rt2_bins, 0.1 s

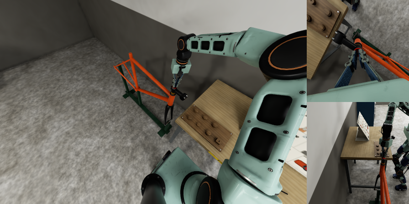R 407 430 150, -1 0 -100, -76 65 1, 9. Base. Camera -33 186 684, 36 39 -85, 73 -68 0

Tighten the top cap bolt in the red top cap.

0 128 128 128 128 128 102 255 128 128 128
